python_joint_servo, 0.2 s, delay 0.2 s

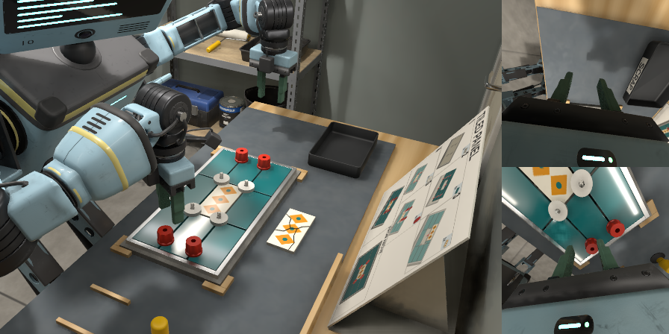R joints 129 37 -76 113 102 -104 -163, 450 -144 95, 1 1 -100, 88 -48 0, 42. L joints 154 68 -100 115 -72 102 133, 433 347 121, 1 1 -100, 100 -8 1, 47. Torso joints 327. Base. Camera 874 -726 666, -34 76 -55, 90 44 4
right.servo_j([2.253, 0.642, -1.322, 1.965, 1.778, -1.819, -2.853])
right.gripper.move(0.042)
left.servo_j([2.688, 1.182, -1.751, 2.003, -1.251, 1.784, 2.325])
left.gripper.move(0.047)
torso.move(0.327)
base.move(0.000, 0.000, 0.000)

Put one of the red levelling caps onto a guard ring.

right.servo_j([2.264, 0.707, -1.338, 1.978, 1.792, -1.815, -2.868])
